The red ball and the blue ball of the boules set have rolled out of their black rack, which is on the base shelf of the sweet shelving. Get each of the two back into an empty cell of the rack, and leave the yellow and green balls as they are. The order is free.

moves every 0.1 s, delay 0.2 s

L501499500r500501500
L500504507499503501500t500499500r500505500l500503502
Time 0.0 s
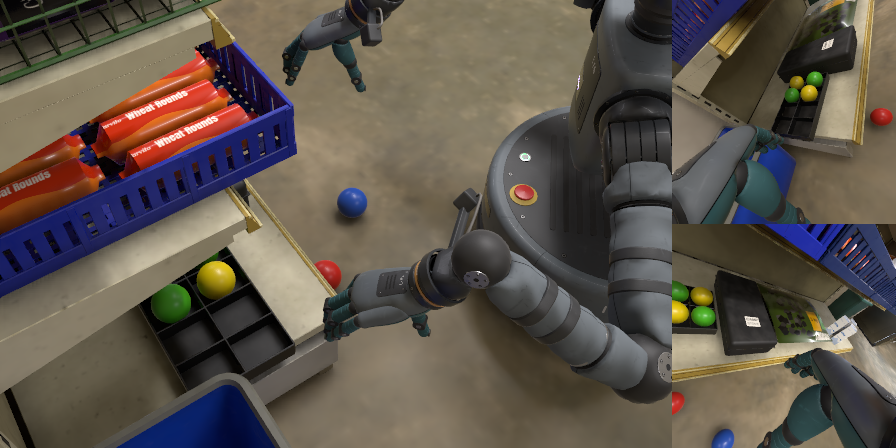C552 R493695476500600500402500519096t515488623i521606624m504606625r487607622l472604602e553663527 L512705368500600500598500481096t515512623i521394624m504394625r487393622l472396602e588692345

R501499500 L499512518497506502500t500488503i500506502m500504500r500504500
R501499501 L498520529495510503500t500498501i500502501m500503500l500501501
L498525537494514504500t500490502i500504501l500501500
L497528540493515505500t500503499i500501500m500502500
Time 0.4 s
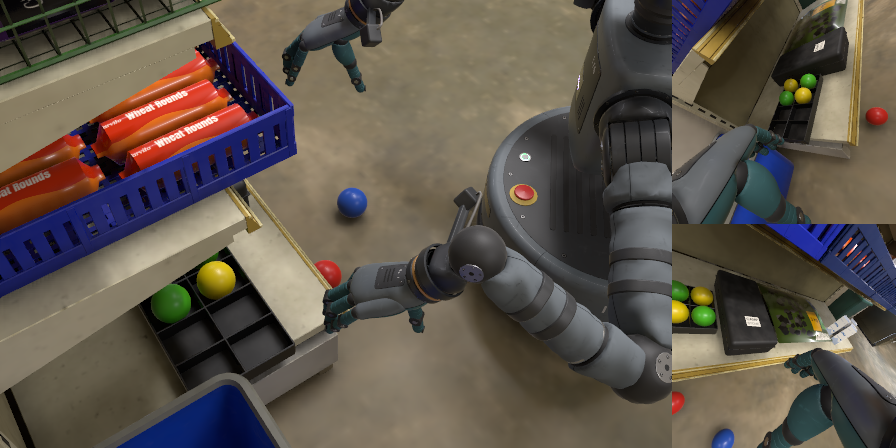C552 R493695475500600500402500519096t515488623i521606624m504606625r487607622l472604602e553663526 L511708373498600497597501474094t515506625i521397625m504396625r487397622l472398604e588693345

L496529541493515505500i500499499
L497525537495513504500t500505499m500501500
L499518528496510503500
L498514522497509503500e488476496
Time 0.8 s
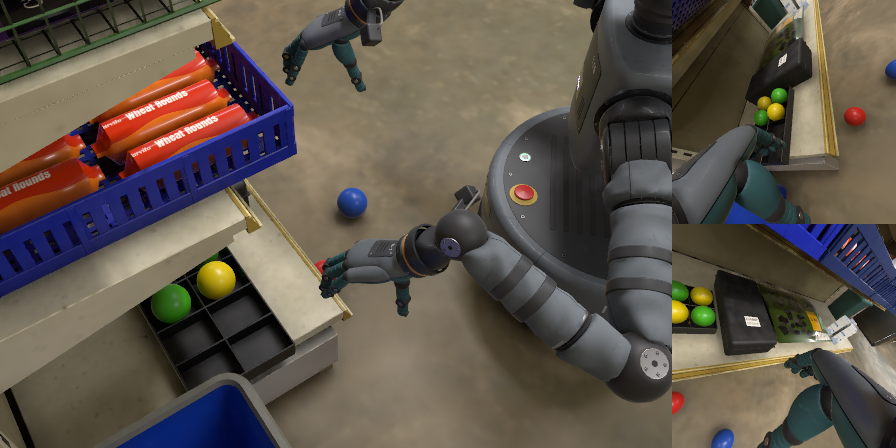C552 R493695476500600500402500519096t515488623i521606624m504606625r487607622l472604602e553663526 L509721390491599488588502453092t515507624i521403627m504398625r487397622l473402606e586691345

L498514521497508503500e486480498
L499518523496508503500e485509506
L498521529496511504500e486538515
L497524535495513504500
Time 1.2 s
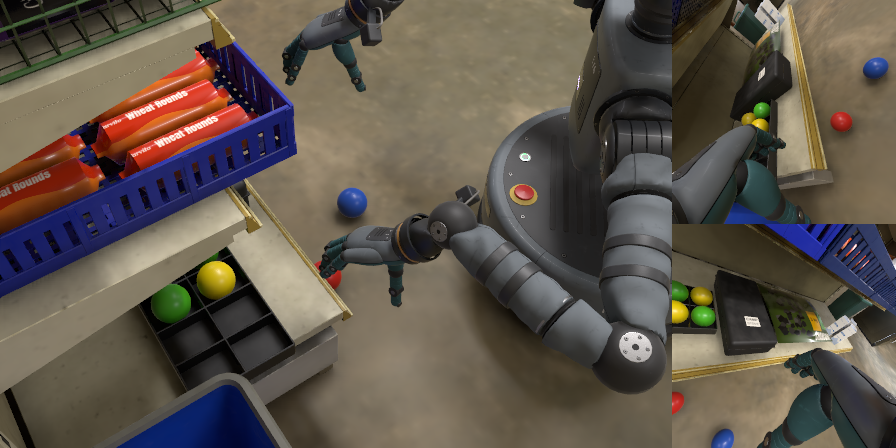C552 R493695476500600500402500519096t515488623i521606624m504606625r487607622l472604602e553662526 L508728400485597483581502442093t515508624i521403627m504398625r487397622l473402606e580682343

L497527538494514504500
L497529540493515505500
L497530541493516505500
L497530540493516505500
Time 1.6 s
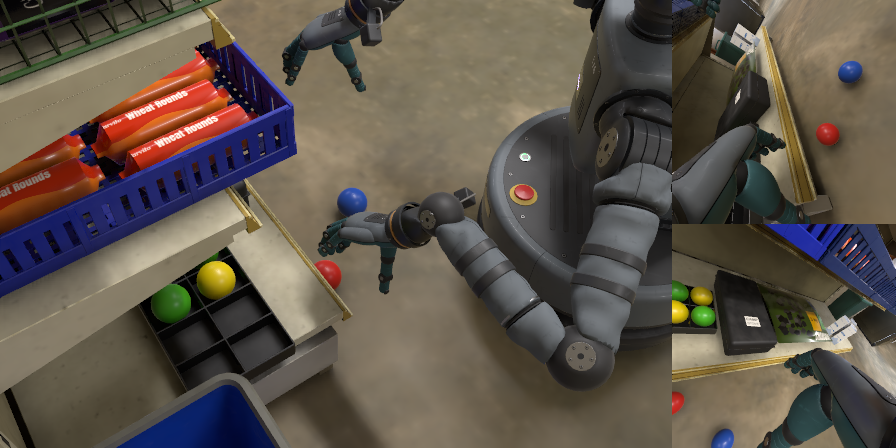C552 R493695476500600500402500519096t515488623i521606624m504606625r487607622l472604602e553662526 L506740415476595479568501427093t515508624i521403627m504398625r487397622l473402606e573700352

L496531539494515505500
L496531536494515504500
L495530531494514504500
L494528524495512504500
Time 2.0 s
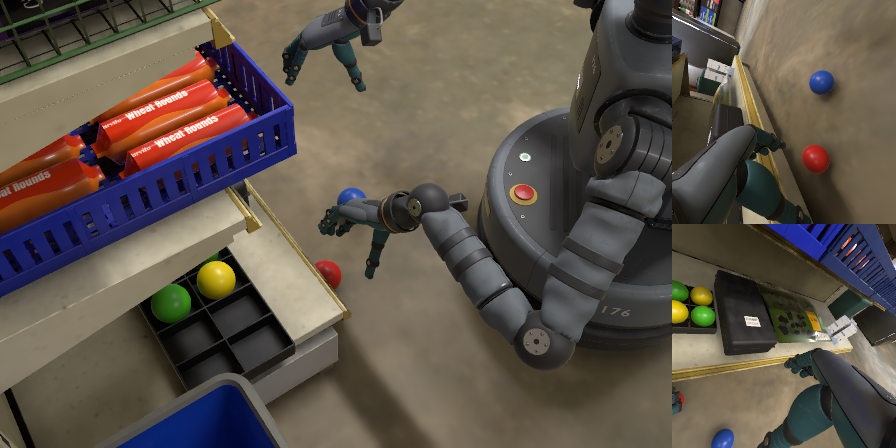C552 R493695476500600500402500519096t515488623i521606624m504606625r487607622l472604602e553662526 L504753433464590476549496413093t515508624i521403627m504398625r487397622l473402606e568714366

L493524514497509503500
L494518506498506502500
L497509502499503501500
L499502500
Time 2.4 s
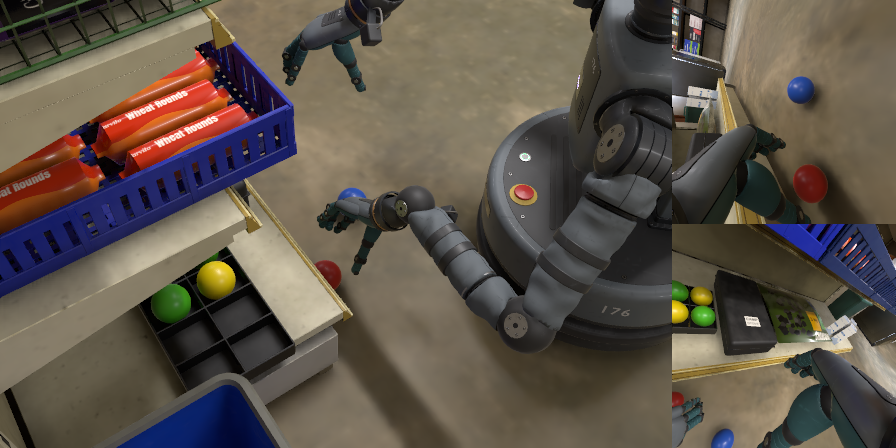C552 R493695476500600500402500519096t515488623i521606624m504606625r487607622l472604602e553662526 L501765442456587476534491406093t515508624i521402627m504398625r487397622l473402605e564719375

hold
hold
hold
L493512497t500499500i500494498m500501500r500501500l499502501
L486524494t500493500i500500499m500507500r500507500l500507503
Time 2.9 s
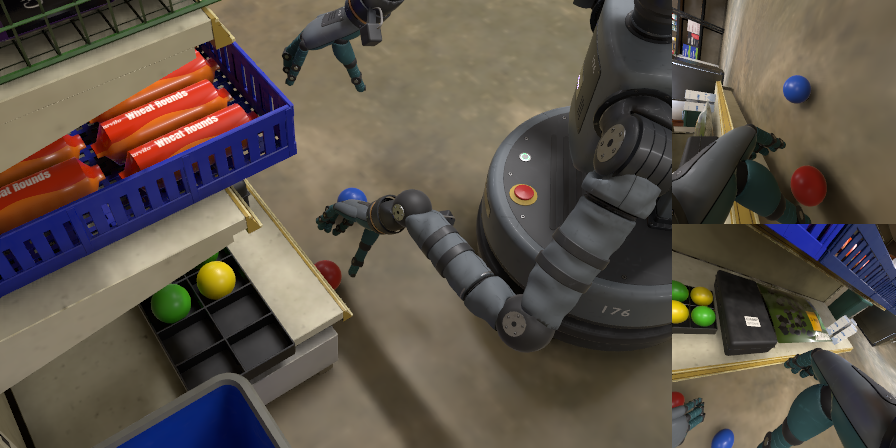C552 R493695476500600500402500519096t515488623i521606624m504606625r487607622l472604602e553662526 L500766442455586477532491406093t515508624i521402627m504398625r487397622l473402605e564719375

L485526493t500488500i500506499m500512500r500512500l500511503
L487522494t500488500m500512500r500512500l500513502
L491516496t500489500i500504498m500512500r500512500l500511500
L495510497t500488500i500506499m500512500r500512500l500504500
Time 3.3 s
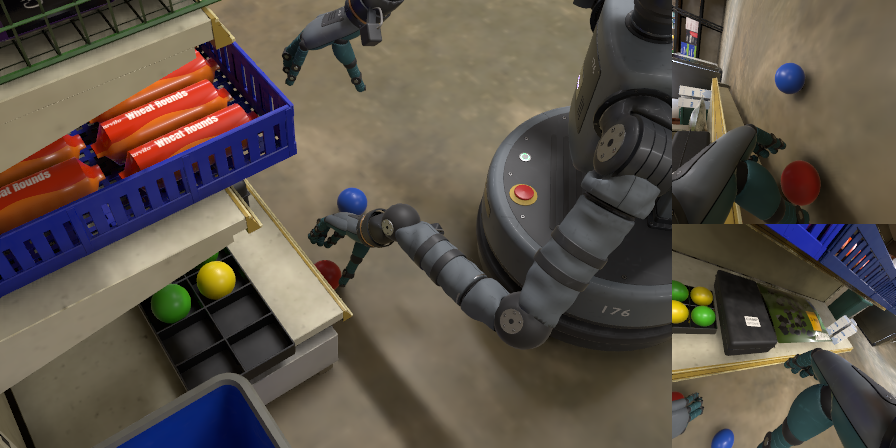C552 R493695476500600500402500519096t515488623i521606624m504606625r487607622l472604602e553662526 L496775440455586476533491406081t515501625i521405627m504405625r488405622l473410609e564720377

L498504498t500489500i500510500m500511500r500511500l500502500
Lt500504500i500512500m500501500r500505500
Lt500497500i500501500m500502500r499500500l500499500
Lt501484498i500502500m500504499r500498500
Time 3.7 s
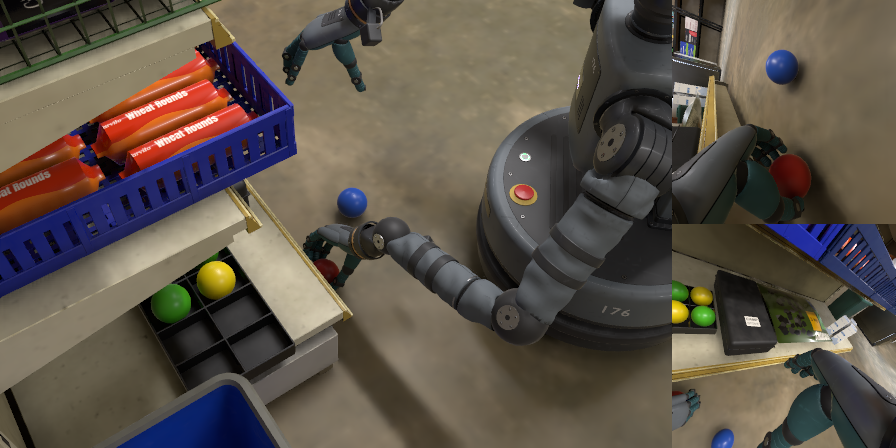C552 R493695476500600500402500519096t515488623i521606624m504606625r487607622l472604602e553662526 L493780438455586477532491406058t515489625i521414626m504418626r488420622l473420609e563720379

L500500500t502471495i500507499m500507498r500499500
Lt502471495i500511499m500509498
L501498501t502471494i500515498m501514497r500501500l499501500
L504492503501498500500i500516498r500503500l499503500
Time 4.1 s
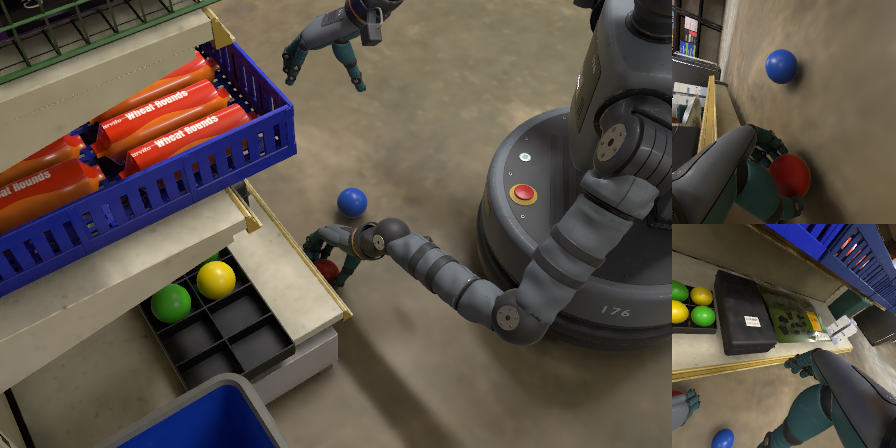C552 R493695476500600500402500519096t515488623i521606624m504606625r487607622l472604602e553662526 L493780438455586476533491406056t515487624i521417626m504416625r487421622l473419609e563720378

L508484505501495501500
L514475507502492501500
L520468509502489501500
L523461508502487501500
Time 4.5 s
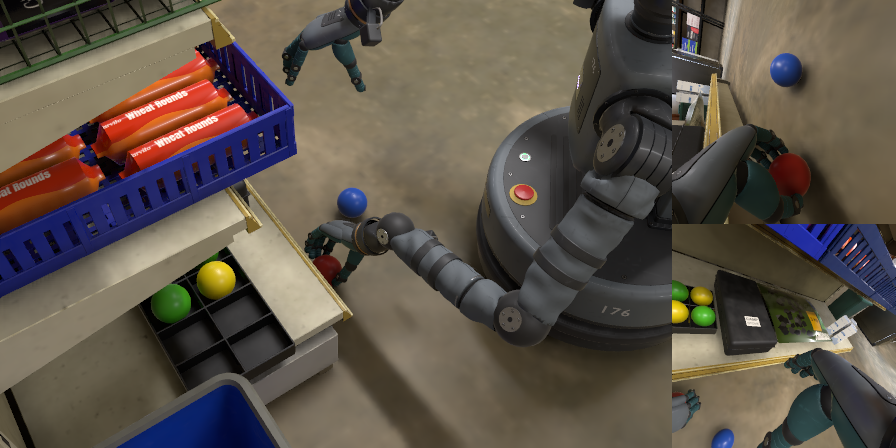C552 R493695476500600500402500519096t515488623i521606624m504606625r487607622l472604602e553662526 L495776439456586476536492407055t515486624i522417625m504417625r487423622l472421609e564721378

L522456505503486501500
L514454496503485501500
L504453487503485501500
L493456478503485501500
